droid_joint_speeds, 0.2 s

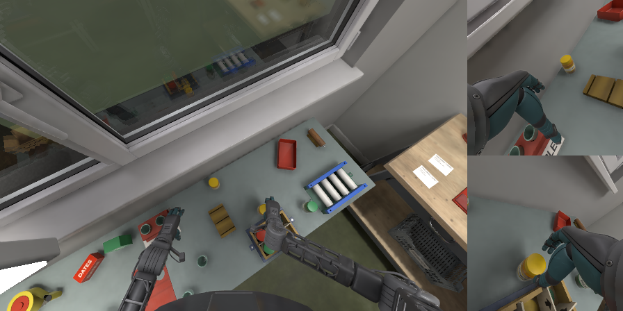R joints -7 40 -62 108 -28 -67 94, 267 -164 895, -1 0 -100, 97 -25 -1, 60, tips 15 9 124, 24 84 125, 6 84 125, -10 40 66. L joints -57 12 -4 125 -9 -32 20, 202 241 953, 0 0 -100, -100 0 0, 96, tips 15 12 123, 21 -106 124, 4 -106 125, -13 -107 122. Torso joints 636. Base. Head 0 69. Camera 216 0 1774, 36 0 -93, 0 -100 0

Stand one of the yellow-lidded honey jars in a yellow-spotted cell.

[0.04, -0.17, -0.01, -0.33, -0.06, 0.15, 0.05, 0.47, 0.001, 0.021, 0.000, 0.000, -0.023, 0.000, 0.000, -0.023, 0.000, 0.000, 0.000, 0.000, 0.00, 0.00, 0.00, 0.00, 0.00, 0.00, 0.00, 0.00, 0.000, 0.000, 0.000, 0.000, 0.000, 0.000, 0.000, 0.000, 0.000, 0.000, 0.000, 0.000, 0.000, 0.000, 0.000, 0.00, 0.00, 0.00]
